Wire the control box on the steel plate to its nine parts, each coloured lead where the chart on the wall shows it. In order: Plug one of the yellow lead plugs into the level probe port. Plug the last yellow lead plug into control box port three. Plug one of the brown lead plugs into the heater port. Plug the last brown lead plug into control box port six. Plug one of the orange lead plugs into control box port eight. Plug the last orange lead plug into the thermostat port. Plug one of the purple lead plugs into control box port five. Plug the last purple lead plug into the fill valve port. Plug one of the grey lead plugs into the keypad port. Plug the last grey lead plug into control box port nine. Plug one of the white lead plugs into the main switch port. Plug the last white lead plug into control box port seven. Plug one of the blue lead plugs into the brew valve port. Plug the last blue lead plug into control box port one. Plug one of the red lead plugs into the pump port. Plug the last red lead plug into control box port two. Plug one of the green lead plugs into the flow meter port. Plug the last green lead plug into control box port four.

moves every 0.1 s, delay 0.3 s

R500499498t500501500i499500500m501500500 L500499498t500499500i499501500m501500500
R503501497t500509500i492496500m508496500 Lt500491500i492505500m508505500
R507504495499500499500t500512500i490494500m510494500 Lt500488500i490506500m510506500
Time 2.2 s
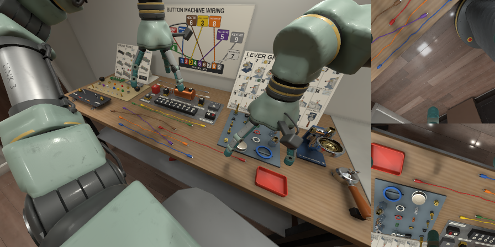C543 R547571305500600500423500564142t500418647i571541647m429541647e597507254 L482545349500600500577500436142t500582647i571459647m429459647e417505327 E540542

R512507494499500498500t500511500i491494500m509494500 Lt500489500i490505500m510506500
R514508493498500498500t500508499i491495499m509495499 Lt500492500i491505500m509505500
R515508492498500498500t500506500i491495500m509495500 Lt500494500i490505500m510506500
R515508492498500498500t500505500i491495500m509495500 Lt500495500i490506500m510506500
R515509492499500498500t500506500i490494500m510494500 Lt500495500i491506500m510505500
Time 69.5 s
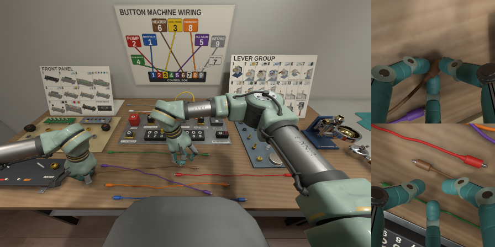C543 R502621326528596493407529523023t500481646i517510647m483510646e555556323 L399633311471596493407470477012t500516645i511493645m489494645e364560270 E500542

L528476503
L532478503t500492496
L532480503
L524485502m512505493
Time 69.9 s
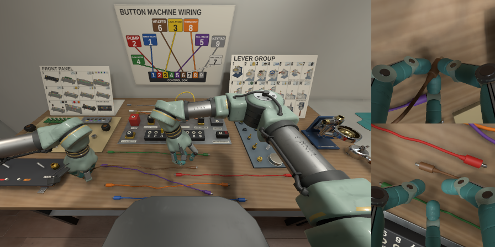C543 R502621326528596493407529523023t500481646i517510647m483510646e555556323 L404626311472596493407471477010t500515645i510495644m489495644e366558273 E500542

hold
hold
Lm512505494
hold
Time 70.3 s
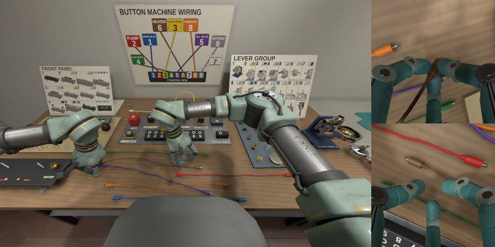C543 R502621326528596493407529523023t500481646i517510647m483510646e555556323 L412621312472596493407471477010t500515644i510495644m489495644e369556279 E500542

hold
R511507496500496500500
R521515493500493500500
R530522491500489500500
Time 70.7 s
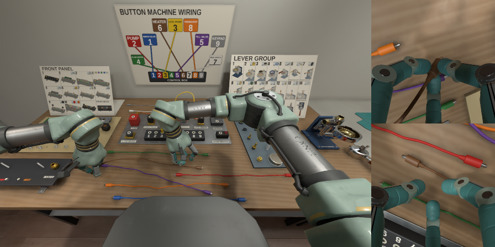C543 R502621326528596493407529523023t500481646i517510647m483510646e555556323 L413621312472596493407471477010t500515644i510495644m489495644e370556280 E500542

R531523491500489500500 Lm512504493
R523519492500491500500
R513513495
R505509497 Lm512504494
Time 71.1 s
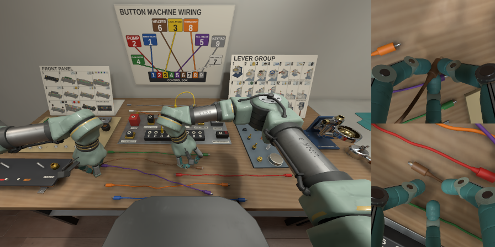C543 R508626324529596496406529515023t500481646i517510647m483510646e560558323 L413621312472596493407471477010t500515644i511495644m489495644e370556280 E500542

R501507499
R501508499 Li488505493
R501507499
R504505499
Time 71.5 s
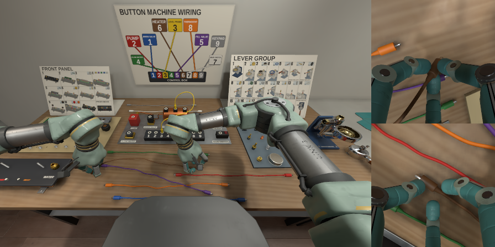C543 R513631323529596498405529509023t500481646i517510647m483510646e564561322 L412621312472596493407471477010t500514644i511495644m490494644e369556280 E500542

R507503499
R509503499t500499501
R510503498
R509503498
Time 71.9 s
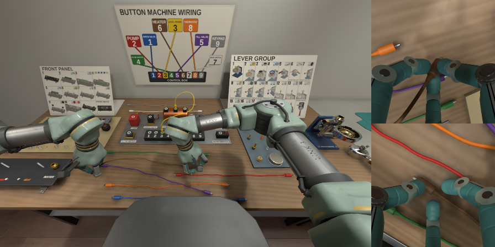C543 R513633323529596498405529509023t500481646i517510647m483510646e564563323 L412621312472596493407471477010t500514644i510494644m489494644e370556281 E500542

Rt500497502i496497500m502499501
Rt500498501i496497500m503498501
Ri496497500m504498500
R502501499i496498500m504498500
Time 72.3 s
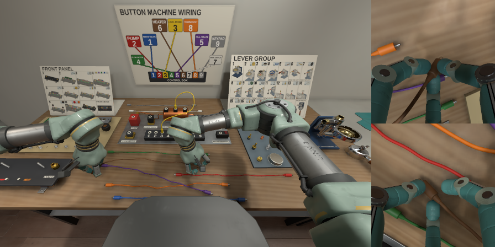C543 R515633323529596498405529509023t500481646i517510647m483510646e567563322 L413621312472596493407471477010t500514644i510494644m489494644e370556281 E500542

Rt500505498i496498498m503499498
Rt500507498i494497497m506497497
Rt500507498
Rt500506498i494497497m507496497
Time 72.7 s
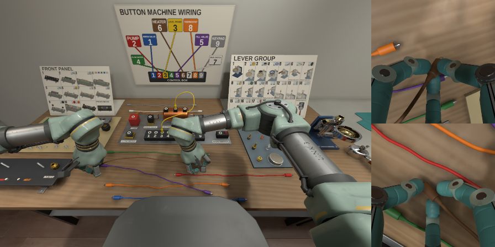C543 R515633323529596498405529509017t500479647i512506646m487507646e567563322 L412621312472596493407471477010t500514644i510494644m489494644e370556280 E500542

Rt500506498i493496496m508495496
Rt500506498i491495496m508495496
R501499499t500507497i491495495m509495495
R502496499t500508497i490495495m510495495 Li488505493
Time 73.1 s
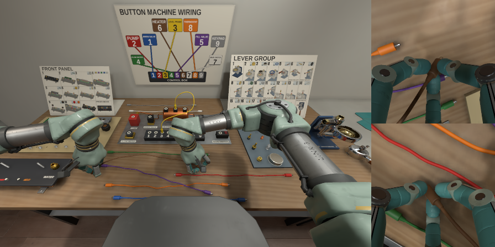C543 R516634323529596497405529509010t500483646i510505645m490506645e567563322 L412621312472596493407471477009t500514644i510494644m489494644e370556280 E500542

R501491499t500509496i489495493m511494493
R496484500i488494493m512494493 Lm513504493
R491475500t500509496i487493492m513493492 L504496500e502495505
R486462500 L518486503501503500500
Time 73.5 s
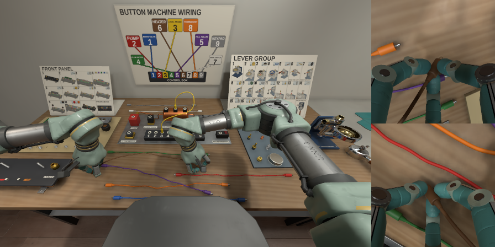C543 R516633323529596497405529509010t500484646i509505645m490506645e567563322 L412621312472596493407471477009t500514644i510494644m489494644e370556280 E500542

R486450500 L535473507502505500500
R498443501t500510495i487494492m513493492 L549463511503508501500i487504493
R514442501501498500500 L555459512503508501500
R532447500502497500500 L556458512502508501500
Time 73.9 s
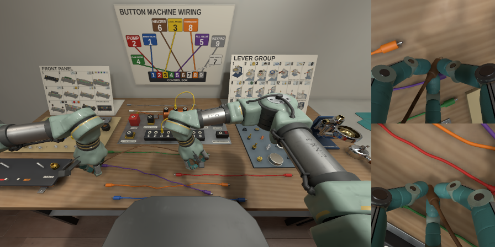C543 R513625323529596498405529509009t500485646i509505645m490506645e566558322 L415619313472596493407471478009t500514644i511494644m490494644e370555281 E500542

R543452499503496500500 L556458512502508500500
R548456499503497500500 L556458512502508500500m513504493
R550458499503497499500 L555459512502508500500
R550458499503496499500 L555459512503508500500
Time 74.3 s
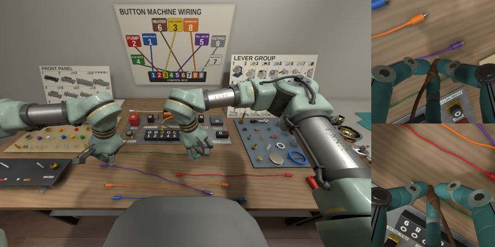C543 R517607324529596500405529508009t500485645i509505645m490506645e568545321 L432607317471596499405471485009t500514644i510494644m489494644e381548295 E500542

R549459499503496499500 L553460512502508500500
R542465498502497500500 L546465510502507500500
R533473498502498500500 L536473507502505500500m513503493
R520484498 L521484504501503500500
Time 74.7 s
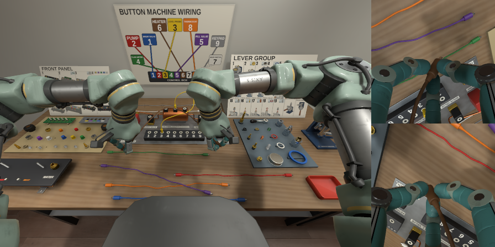C543 R535592324529596505404529504008t500485645i509505645m490506645e587530314 L452592322471596505404471494009t500514644i510494644m490494644e400537308 E500542

hold
Ri487494492m514494492 L502497500
hold
hold
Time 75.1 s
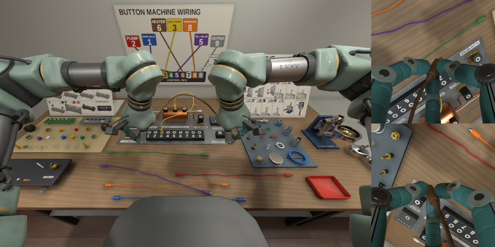C543 R543585324529596507404528503008t500485645i509505645m490506645e594526309 L460585324471595507404471498009t500513644i510493644m490493645e407532312 E500542

hold
hold
hold
L499499499
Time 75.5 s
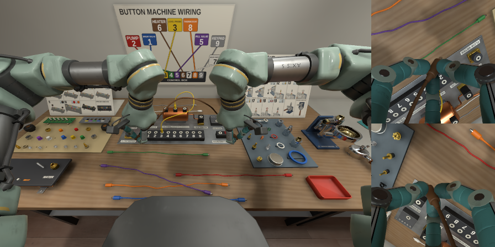C543 R543585324529595507404529503008t500485645i509505645m490506645e595525308 L461585324471595507404471499009t500513644i510493645m490493645e409531312 E500542

hold
hold
hold
hold
R492498506500503500500i486495492 L489498518502496494500
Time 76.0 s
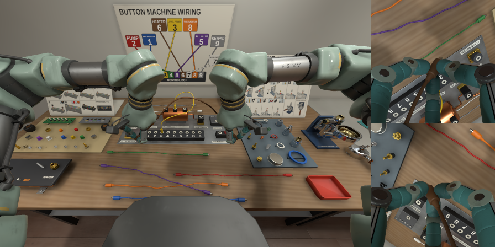C543 R543585324529595507404529503008t500485645i509505645m490506645e595525308 L461585324471595507404471499009t500513644i510493645m490493645e408531312 E500542

R483498512501507500500 L478498538503492487500m514504493
R475498518501510501500 L468497555504488481500
R472498519502511501500 L463498560504487479500
R472497520502512501500 L463498561504487479500
R474497519502512501500 L464497560504487479500
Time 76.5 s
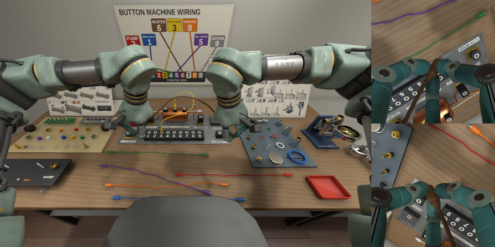C543 R540585326529595506404529507008t500485645i509506645m490506645e592525310 L457585332478597508403479493009t500513644i510493645m490493645e404533310 E500542

R475498519502512501500 L466497560505487479500
R476498519502511501500 L467497560505487479500
R475498519502511501500 L473500560505488479500t500494497
R476499519502511501500 L481503561505488480500i486505493
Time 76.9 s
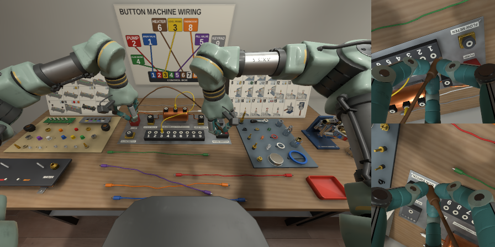C543 R531584333529596503406528522008t500485645i509506645m490506645e582526314 L445584354503599510403506477009t500513644i510493645m490493645e392543304 E500542

R478501518502511502500 L497508562504490483500
R481503517501511502500 L512513562504491486500
R485506516500511502500 L527516560503492487500
R488509515498510501500 L537518556503492488500
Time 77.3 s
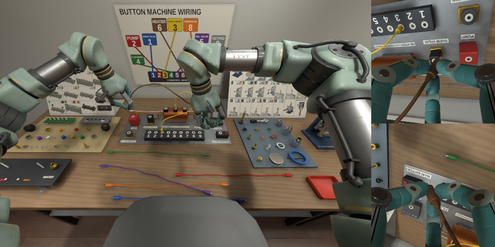C543 R523584339529596502409527533008t500485645i509506645m490506645e575526316 L438585372522596515410526466009t500513644i510493645m490493645e391548304 E500542

R492514514496510501500 L548518544503493489500
R494517513494509501500 L558517532503494490500
R497520512494509501500 L566518519503495492500
R499520511494509501500 L567519512502495493500i486505492
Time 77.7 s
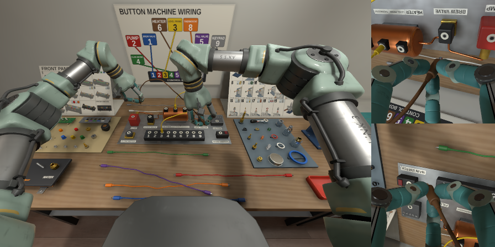C543 R518587345527596497414526543008t500485645i509506645m490506645e568529318 L446590392535592520418540458009t500513644i510493645m490493645e404552312 E500542

R501518509495508501500 L554521508
R502514507496506501500 L538521507501498497500
L520515504
R501503501t500509496m515494492 Lt500495497
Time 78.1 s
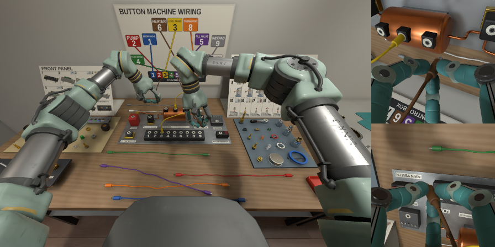C543 R516594349525596486419529551008t500485645i509506645m490506645e562535320 L468598399542587525425549455009t500513644i510493645m490493645e420559319 E500542

L503501499
hold
Lt500495498
hold
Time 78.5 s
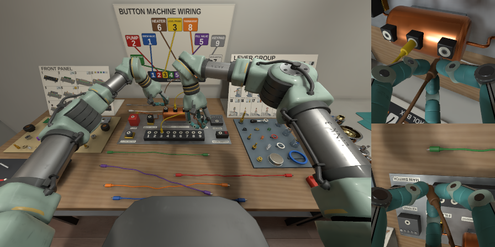C543 R517596350524596484420529553008t500485645i509506645m490507645e561537321 L473602401543587525426550454009t500513643i510493645m490493645e424562320 E500542

hold
hold
Lm515504492
L501498497i485504492
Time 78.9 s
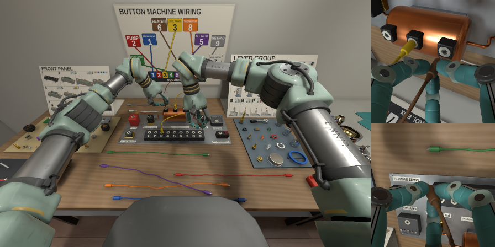C543 R517596350524596484420529553008t500485645i509506645m490507645e561537321 L473602401543587525426550454009t500513644i510493645m490493645e424562320 E500542

hold
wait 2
L500501498
L500503499
Ri486496492m515494491 L501505499
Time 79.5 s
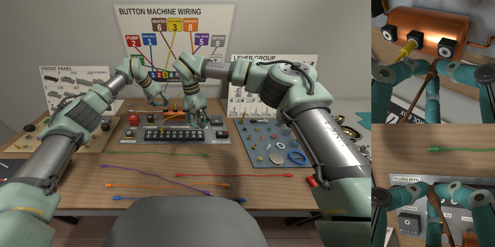C543 R517596350524596484420529553008t500485645i509506645m490507645e561537321 L473602401543587525426550454009t500513644i510493645m490493645e424562320 E500542

L501505498
L501506498500501501500
L501507498
L501508498i485505492
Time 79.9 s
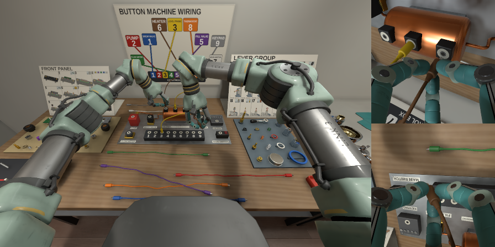C543 R517596350524596484420529553009t500485645i508506645m490507645e561537321 L473603401543587525426550454009t500513644i510493645m490493645e424563320 E500542

L501508498500500500500t500496498
L501508498
L500507498
hold
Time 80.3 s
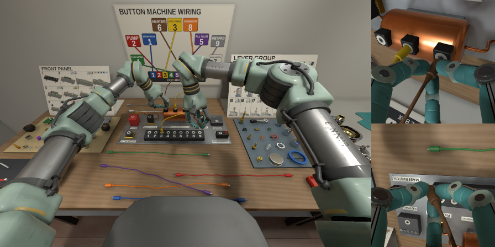C543 R517596350524596484420529553009t500486645i509506645m490507645e561537321 L473606401543587525426549455009t500513644i510492645m490493645e425564320 E500542

Li486506492
L501505498
hold
Li485506492
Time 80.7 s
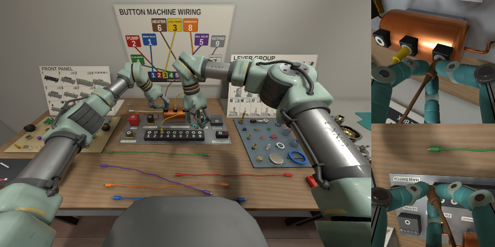C543 R517596351524596484420529553009t500486645i509506645m490507645e561537321 L473606402543587525426550455009t500512643i510492645m490492645e425564320 E500542

L500505498
hold
hold
hold
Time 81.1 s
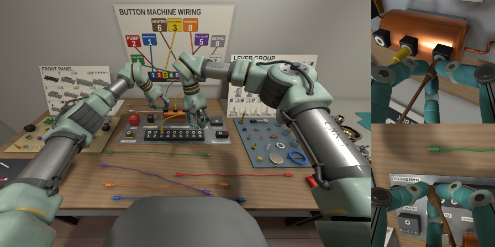C543 R517596351524596484420529553009t500486645i509506645m490507645e561537321 L473606402543587525426550455009t500512643i510492645m490492645e425565320 E500542

Lt500492496i479511486m522509486
Lt500488494i475513482m526512482
L500507498i474513481m526512481
L500509498500500500500
L501511498
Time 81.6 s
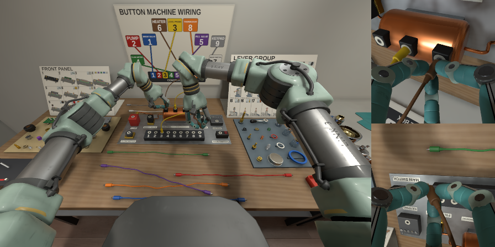C543 R517596351524596484420529553009t500486645i509506645m490507645e561537321 L473607402543587525426550455009t500511643i510492645m490492645e425565320 E500542

L501512498
L501512498499500500500t500490495m526513481
hold
hold
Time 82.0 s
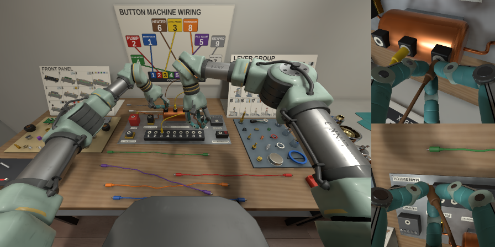C543 R517596351524596484420529553009t500486645i509506645m490507645e561537321 L473607402543586526426550455008t500510642i509491644m490491644e424565320 E500542

Rt500508496m516493490
hold
hold
hold
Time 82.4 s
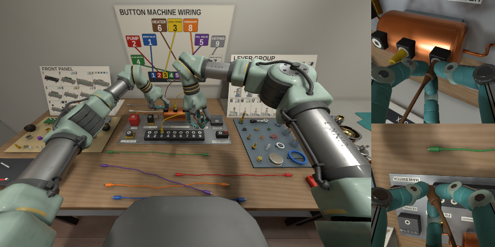C543 R517596351524596484420529553009t500486645i509506645m490507645e561537321 L473608402544586526426551455008t500510642i509491644m491491644e425566320 E500542

hold
hold
L501507499
L501504499
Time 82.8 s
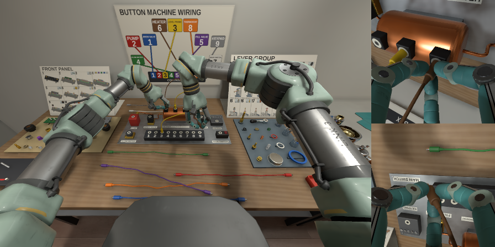C543 R517596351524596484420529553009t500486645i509506645m491507645e561537322 L473608402544586526426551455008t500510642i509491644m491491644e425566320 E500542

L502500499
L502498499t500491495i474514480
L502496499t500493496i479511486m521509486
L501496498t500497498i492503496m508503496
Lt500500499i500499500m500499500
L501497498t500500499i501498500m499498500
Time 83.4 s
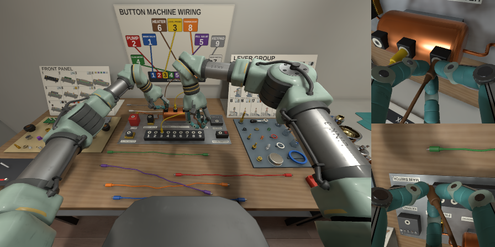C543 R517596351524596484420529553009t500486645i509506645m491507645e561537321 L473608402543587525426550455008t500511643i510492644m491492644e425565320 E500542

L501496498
L501493498
L501487498t500499500
L499476496
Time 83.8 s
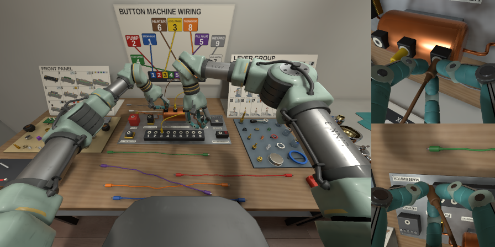C543 R517596350524596484420529553009t500486645i509506645m491507645e561537321 L473607401543587525426550455012t500513643i512491645m489491645e425565320 E500542

R500499499 L494467495
R496501502503502503500 L475467490
R492504506506504507500 L455473485t500502501i502499501m497499501
R489507509508506510500 L439480480t500504502i504499501m496499501
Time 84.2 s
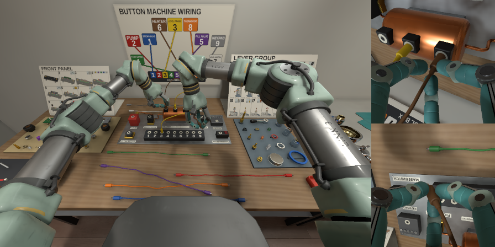C543 R517596350524596484420529553009t500486645i509506645m491507645e561537321 L473603401543587525426550455012t500513643i512491645m489491644e424563320 E500542

R487509510509506511500 L434483476500501501500t500506503i505500502m495500502
R487509510509506511500 L438485466499504505500i504500501
R488509510509506511500 L446486457497508510500t500503502m497500501
R488508510509506511500 L455487447496511515500t500502501
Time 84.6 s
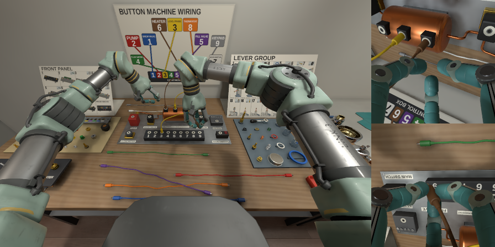C543 R514598353517598489421520558009t500486645i509506645m491507645e563540321 L458595397543587525426550455017t500515644i514490645m487490645e414559317 E500542

R488508510510505511500 L461489441496513518500
R488509510510505511500 L467495439496514519500
R488509510510505511500 L472500439495515520500
R488509509509506511500 L478506442495515520500
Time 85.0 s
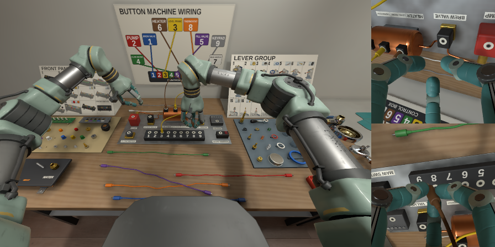C543 R509601357505600498423505564009t500486645i509506645m491507645e567546321 L440591384535591520418541460023t500519647i517490646m483490646e398555309 E500542

R489509510509506511500 L483511443494516520500
R490509509509506511500 L486514445495516520500
R491511509510505511500e509530497 L488515445495516521500
R489514509509505511500e502539497 L488515445495515521500
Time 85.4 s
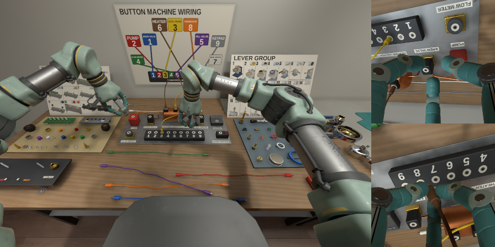C543 R504605361493599509428489568008t500486645i509506645m491507645e570553322 L430591364517598512406520473023t500520647i517490646m483490646e386550299 E500542

R488518511508505510500e498546495 L488515444495515521500
R487526513507505509500e491550494 L488516444495515520500
R487531514507504508500e488549493 L488515446495515519500
R489529511506503506500e490542492 L490513455496513517500
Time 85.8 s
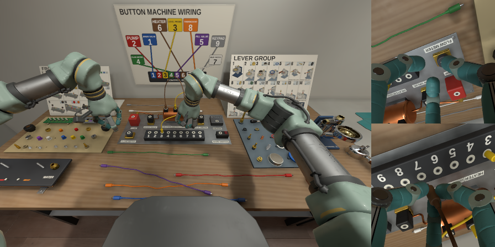C543 R500609365482596520434473570008t500486645i509506645m491507645e573562321 L425597347496600506401496490023t500520647i517490646m483490646e380547293 E500542

R493523508505502505500e491533493 L493509465497509513500
R497513504e494521495 L496505479498505508500
R499506502e495510498
hold
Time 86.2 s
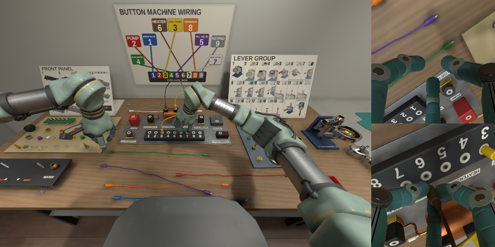C543 R496618369475593527440463571008t500486645i509506645m491507645e570577319 L421602330476597504403475507023t500520647i517490646m483490646e377545289 E500542

L501499498
hold
hold
hold
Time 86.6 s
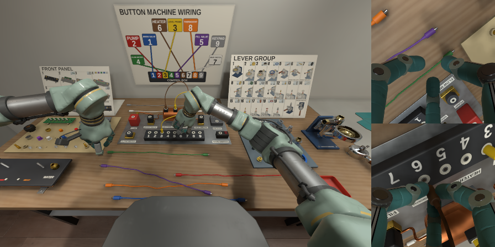C543 R495621371474592529441461571008t500486645i509506645m491507645e569583317 L419603327471596503405471510023t500520647i517490646m483490646e376544289 E500542

hold
hold
hold
hold
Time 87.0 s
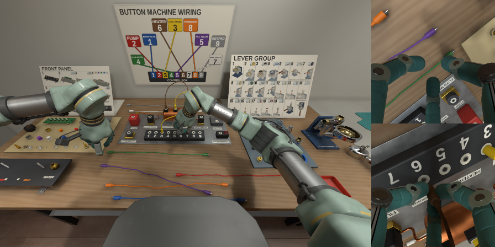C543 R495621371473592529441461571008t500486645i509506645m491507645e569583317 L420603327471596503405471510023t500520647i517490646m483490646e376544289 E500542

hold
R502501499501501500500
R502503500501501499500
R502505500
R501505500
R501506499
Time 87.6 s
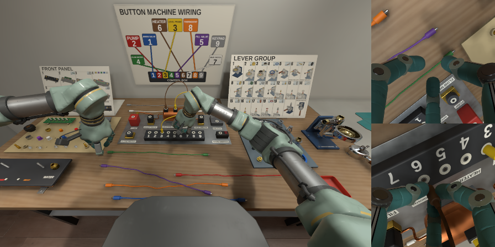C543 R495621371474592530442460571008t500486645i509506645m491507645e569583317 L420603327471596503405471510023t500520647i517490646m483490646e376544289 E500542

R501507499
R501508499
R501508499
R501508499
